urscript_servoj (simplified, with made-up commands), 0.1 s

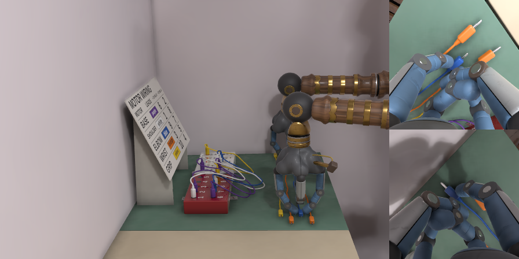R joints -5 -13 9 104 -16 -90 -95, 436 -376 19, 0 -32 -95, -1 95 -32, 0, tips 0 18 149, 17 0 179, 0 -24 111, -20 1 177. L joints 5 -12 -18 105 -4 -94 -77, 435 132 18, 0 0 -100, 0 100 0, 0, tips 0 -17 150, 15 0 179, 0 24 111, -13 0 179. Torso joints 603. Base. Camera 522 1474 600, 14 -96 -25, -99 -12 -6
right: servoj([-0.0801, -0.2224, 0.1632, 1.8238, -0.2859, -1.5761, -1.6608])
right: rq_move(255)
right: set_thumb([0.000, 0.018, 0.149])
right: set_index([0.017, 0.000, 0.179])
right: set_middle([0.000, -0.024, 0.111])
right: set_ring([-0.020, 0.001, 0.177])
left: servoj([0.0907, -0.2031, -0.3171, 1.8321, -0.0627, -1.6403, -1.3500])
left: rq_move(255)
left: set_thumb([0.000, -0.017, 0.150])
left: set_index([0.015, 0.000, 0.179])
left: set_middle([0.000, 0.024, 0.111])
left: set_ring([-0.013, 0.000, 0.179])
set_torso([0.603])
set_base([0.000, 0.000, 0.0000])

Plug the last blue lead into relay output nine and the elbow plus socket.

right: servoj([-0.0802, -0.2272, 0.1624, 1.8265, -0.2851, -1.5733, -1.6589])
right: set_thumb([0.000, 0.021, 0.146])
right: set_index([0.018, 0.001, 0.180])
right: set_middle([0.000, -0.026, 0.114])
right: set_ring([-0.021, 0.001, 0.177])
left: servoj([0.0906, -0.2032, -0.3171, 1.8311, -0.0628, -1.6391, -1.3499])
left: rq_move(254)
left: set_thumb([0.000, -0.021, 0.146])
left: set_index([0.011, -0.001, 0.178])
left: set_middle([0.000, 0.026, 0.113])
left: set_ring([-0.009, 0.001, 0.177])
set_base([0.000, 0.000, 0.0001])
